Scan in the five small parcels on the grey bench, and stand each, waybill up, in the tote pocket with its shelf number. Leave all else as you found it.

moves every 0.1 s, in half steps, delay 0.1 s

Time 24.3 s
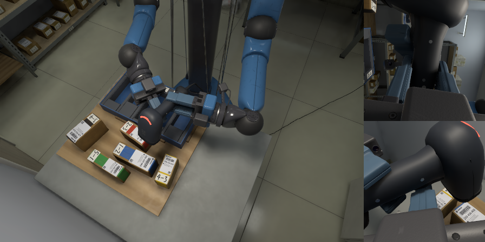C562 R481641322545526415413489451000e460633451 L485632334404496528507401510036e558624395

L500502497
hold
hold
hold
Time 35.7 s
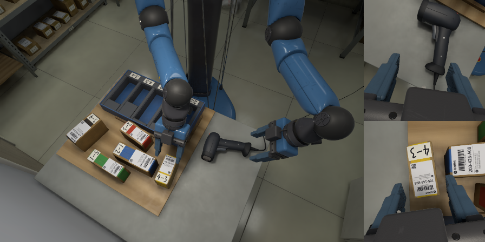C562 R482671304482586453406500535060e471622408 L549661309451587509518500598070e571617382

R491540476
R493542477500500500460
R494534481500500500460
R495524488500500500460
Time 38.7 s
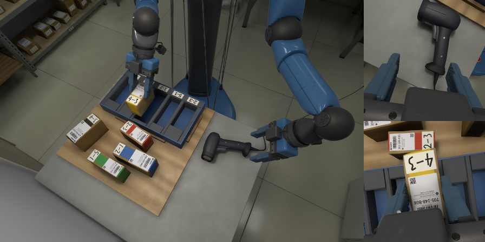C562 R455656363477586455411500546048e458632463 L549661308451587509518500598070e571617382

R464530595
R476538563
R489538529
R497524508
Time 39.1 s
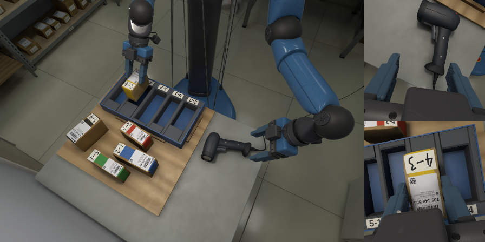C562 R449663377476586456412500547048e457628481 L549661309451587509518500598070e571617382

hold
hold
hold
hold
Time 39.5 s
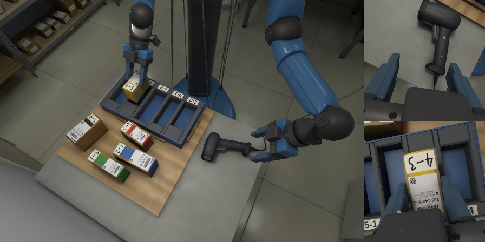C562 R449664377476587456412500547048e457628482 L549661308451587509518500598070e571617382

hold
R501512501
R503524503
R501526504
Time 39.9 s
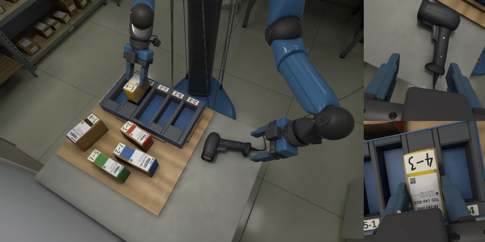C562 R450667378476587456412500548048e457627482 L549661308451587509518500598070e571617382

R500524503
R499536501
R500544500
R500540500
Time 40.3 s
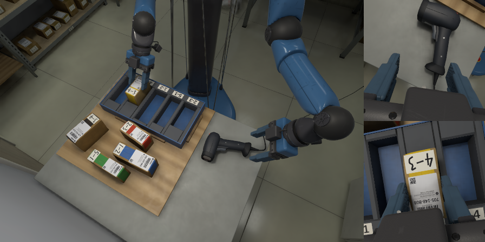C562 R450675378476587456412500548048e457627483 L549661309451587509518500598070e571617382

R500530500
R501516501
hold
hold
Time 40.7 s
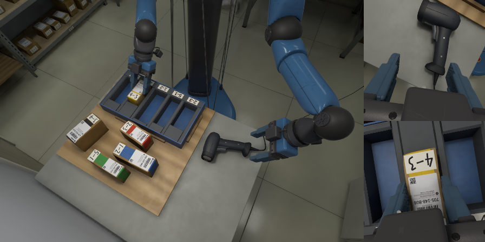C562 R450679378476587456412500547048e457627483 L549661308451587509518500598070e571617382

R500498500
R500500500500502500510
R500500500500502500505
hold
hold
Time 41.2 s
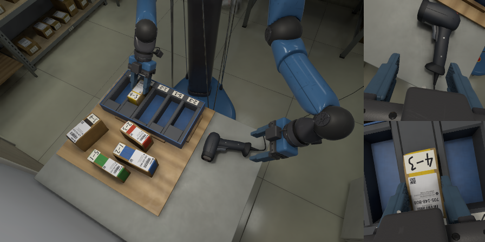C562 R450680378476587456412500548049e457627483 L549661308451587509518500598070e571617382

hold
hold
R500496500
R500474500
R493450495
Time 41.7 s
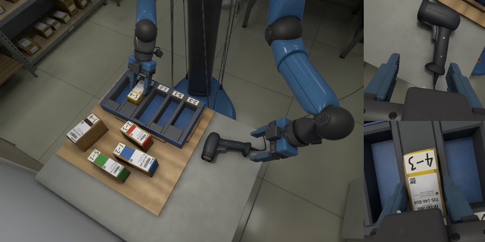C562 R450677378476587456412500548053e457627483 L549661308451587509518500598070e571617382

R469444472496510498500
R439448445493520498527
R419466425497520497500
R409484415503518497500
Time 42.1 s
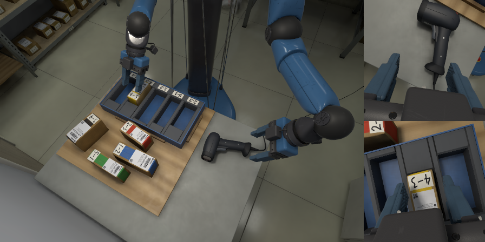C562 R438667367472586457418503557056e462631471 L549661309451587509518500598070e571617382

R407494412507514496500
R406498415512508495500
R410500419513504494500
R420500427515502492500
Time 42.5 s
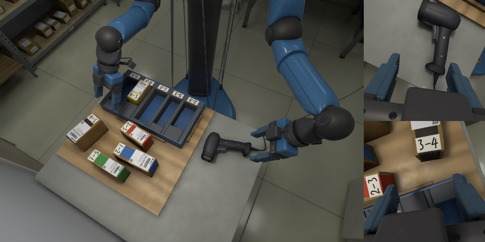C562 R420666350473589464422502563080e457633442 L549661308451587509518500598070e571617382

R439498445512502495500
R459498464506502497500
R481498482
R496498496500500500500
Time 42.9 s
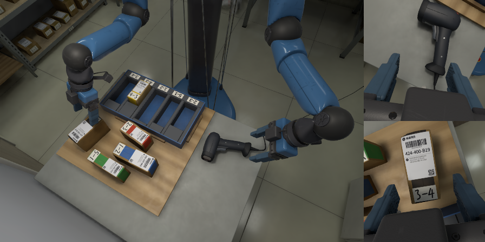C562 R407666339476593471423500564080e451630428 L549661308451587509518500598070e571617382

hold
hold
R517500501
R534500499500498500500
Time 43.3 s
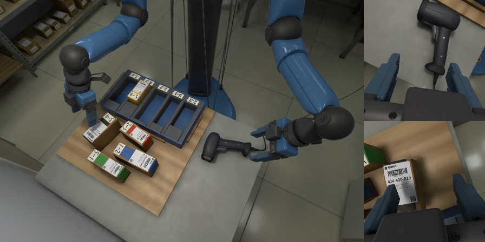C562 R408666339476593471423500564080e451630429 L549661309451587509518500598070e571617382

R550500501 L500500500
R557500503
R550498501
R535500500
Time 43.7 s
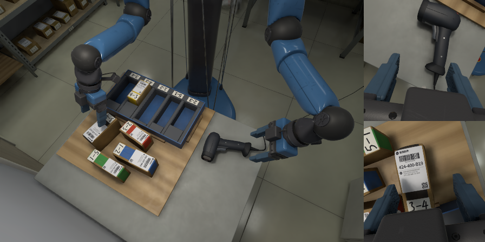C562 R419666339476593471423500563080e455631431 L549661308451587509518500598070e571617382

R517500501
R504500502
hold
hold
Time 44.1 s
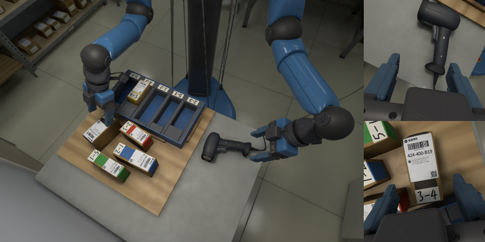C562 R422666339476593471423500564080e455631432 L549661308451587509518500598070e571617382

R497516494
R492534488500498500500
R489544485
R487546485500500500460
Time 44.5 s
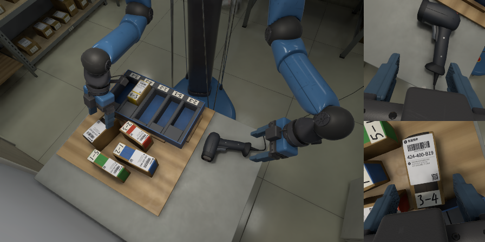C562 R421673337477593471422500563080e455631431 L549661309451587509518500598070e571617382

R489538488500500500460
R493526493500500500460
R497512497
hold
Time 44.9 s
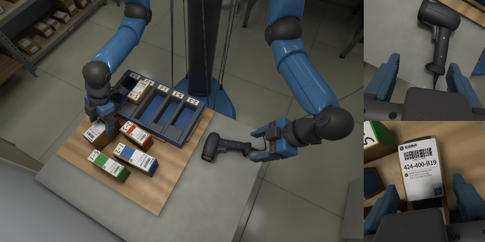C562 R419679335477593471422500563080e454631429 L549661308451587509518500598070e571617382

hold
hold
hold
R500500500500500500460
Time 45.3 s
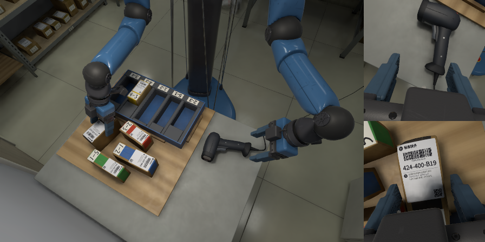C562 R419679335477593471422500563056e454631429 L549661309451587509518500598070e571617382

R500500500500500500460
R500500500500500500490
R500500500500500500490
R500500500500500500490
R500486500
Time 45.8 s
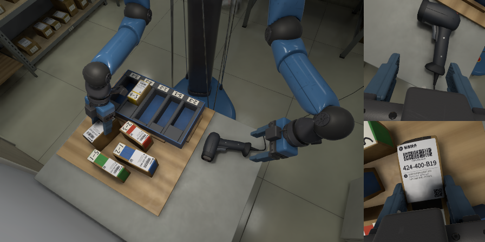C562 R419679335477593471422500563055e454631429 L549661309451587509518500598070e571617382

R500460500
R500428503500498500500
R504400510500496500500
R510400537500494500500
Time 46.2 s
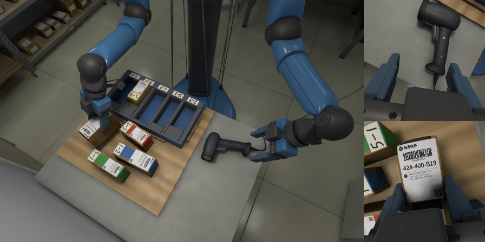C562 R419664336477593471421500562055e454630428 L549661308451587509518500598070e571617382

R520424579500492500500
R529450609500490500500
R532464622500488500500
R532472625501488501500
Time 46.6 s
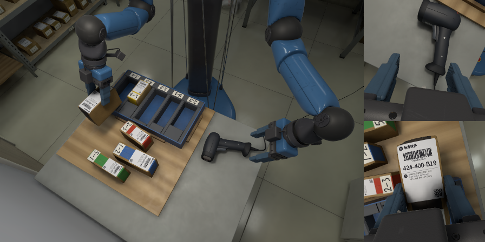C562 R425652357480593468417501555055e458633444 L549661308451587509518500598070e571617382

R532478625501490501500
R530500610500490500500
R524540586500490500500
R516562556
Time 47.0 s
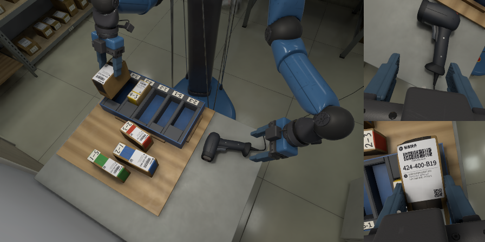C562 R432655382482593467412500548055e467631469 L549661309451587509518500598070e571617382

R507558526501498499500
R500538506
R499518499
R500504500
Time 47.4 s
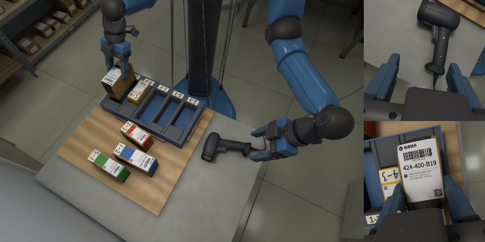C562 R432662384483593467412500548055e469629475 L549661308451587509518500598070e571617382

hold
hold
hold
R501510501
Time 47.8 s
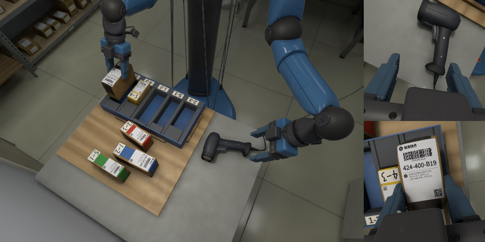C562 R432662384482593467412500548055e469629475 L549661309451587509518500598070e571617382

R501522501
R500526500
R500526500
R501534501
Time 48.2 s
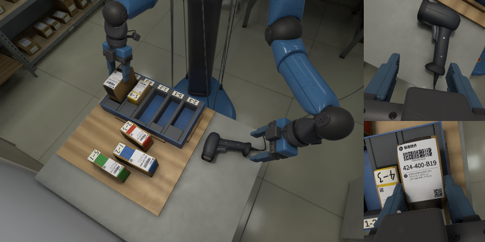C562 R432669384482593467412500548055e470629477 L549661308451587509518500598070e571617382

R500542503
R499540501
R500530500
R501516501
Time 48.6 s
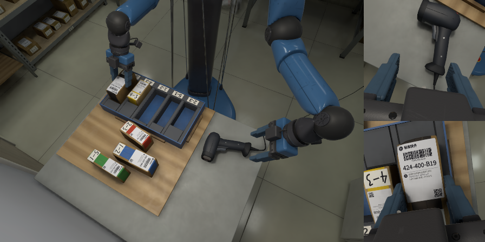C562 R432677384482593467412500548055e470628478 L549661308451587509518500598070e571617382

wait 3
R500498500
R500500500500500500510
R500500500500500500505
hold
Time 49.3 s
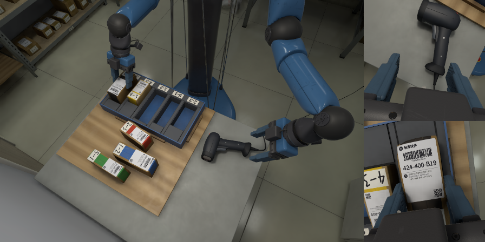C562 R432677384482593467412500548055e470628478 L549661308451587509518500598070e571617382

hold
R500494500
R500472500
R500450494499496501500
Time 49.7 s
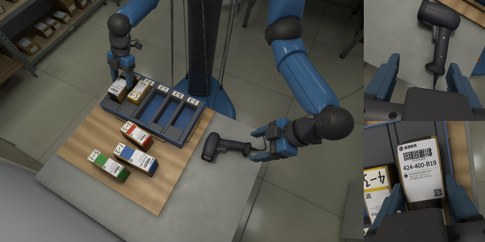C562 R432674384482593467412500548060e470628478 L549661309451587509518500598070e571617382

R509448465497474503500
R517460430497450503506
R521478413497436503500
R521494410500428503500
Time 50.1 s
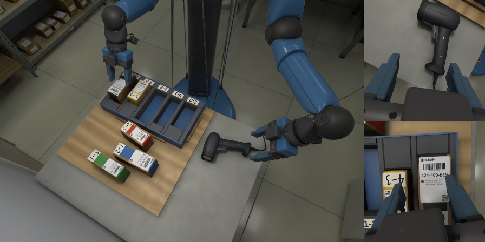C562 R435666374490592462403499523063e466631467 L549661309451587509518500598070e571617382

R521502413500424503500
R524502416499424501500
R524504419499424501500
R524506422499426499500
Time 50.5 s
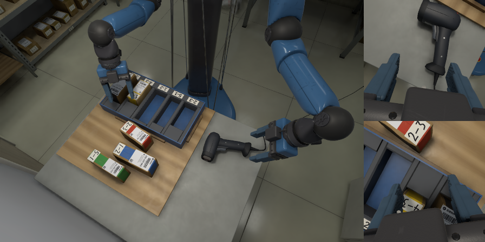C562 R440667352514592463409497459066e459633447 L549661308451587509518500598070e571617382

R522506426499430496500
R519506432497436494500
R517504444497452494500
R512502457499470496500
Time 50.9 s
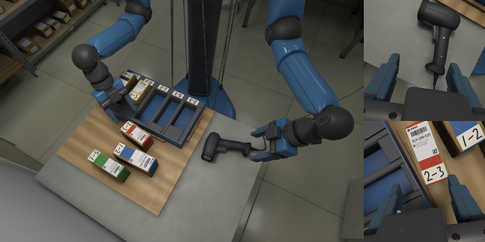C562 R445668337533590473437500422066e452630427 L549661308451587509518500598070e571617382

R507500478
hold
R500498503500500500500
hold
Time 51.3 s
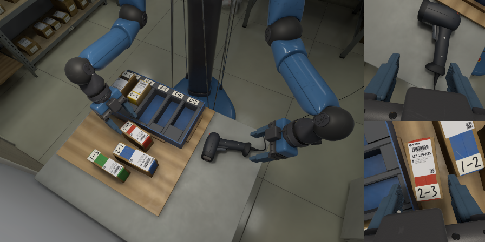C562 R446668334535590475442500419066e451629423 L549661309451587509518500598070e571617382

R500502497
R506518495
R510532491
R516542488
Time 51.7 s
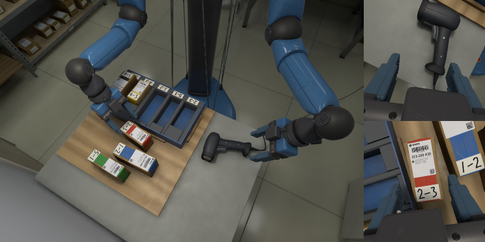C562 R447672333536590475442500418066e451629423 L549661308451587509518500598070e571617382

R519544488500500500460
R515536492500500500460
R509526495499500501460
R504514496497500500460
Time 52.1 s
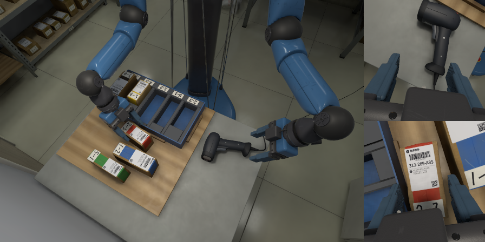C562 R450680331536590475442500418055e452628422 L549661308451587509518500598070e571617382

R503506500500500500490
R503506500500500500490
R503506500500500500490
hold
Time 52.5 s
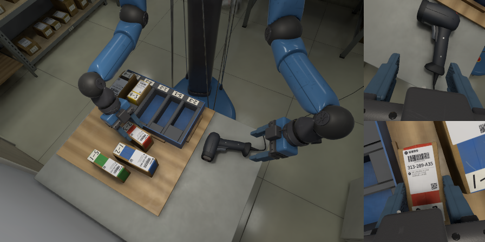C562 R450680330535590475442500418052e452628422 L549661309451587509518500598070e571617382

hold
hold
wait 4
R503480500
R501448499500502500500
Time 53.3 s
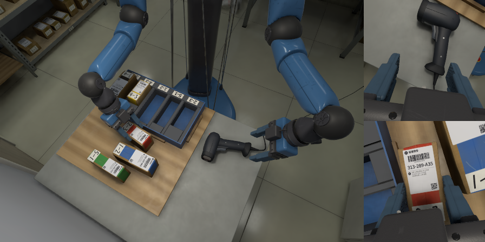C562 R450679331535590475442500418052e452629422 L549661309451587509518500598070e571617382

R499410499499504499500
R503388503499510499500
R522398510500534500500
R543424518500560500500
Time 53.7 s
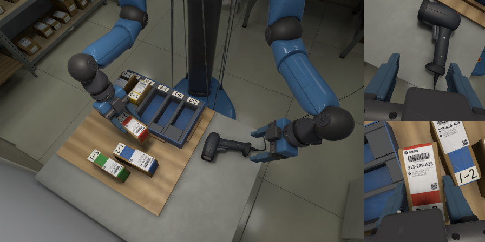C562 R452658331531590470432499427052e453629423 L549661308451587509518500598070e571617382

R564464529501572499500
R576496533501574499500
R582512536499572499500
R580516538499572499500
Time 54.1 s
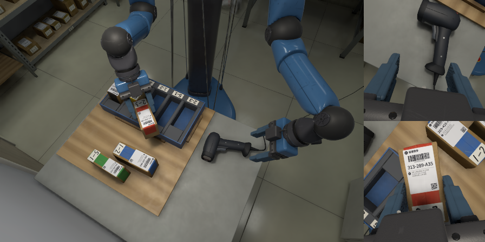C562 R470655339507590457402499481052e460632437 L549661309451587509518500598070e571617382

R579516539499574499500
R579516539499574499500
R579518539500570497500
R576518539501562499500
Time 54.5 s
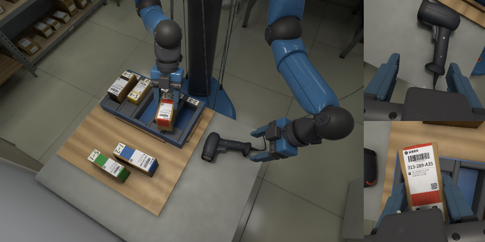C562 R486659347486590458405500530052e464633440 L549661309451587509518500598070e571617382

R559522530501540499500
R540526520500516497500
R518518511500504497500
R504504504
